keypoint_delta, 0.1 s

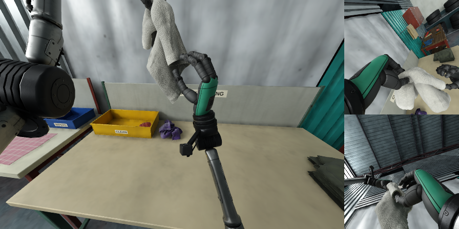R 23 27 319, -61 -59 53, 45 -81 -38, 30, tips 15 24 124, 21 69 125, 4 69 125, -13 70 121, -28 72 109. L -37 -113 407, 45 88 17, -82 48 -31, 4, tips 22 -31 125, 24 -52 126, 4 -48 126, -13 -47 122, -28 -88 110. Base. Head 6 24. Camera 1390, 0 47 88, 100 1 0

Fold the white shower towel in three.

R499497501498504502502496499t500500500i500500500m500500500r500500501l499500500 L500500500504498501497502498t497470488i495518492m501507496r500499500l500499500 B500500500
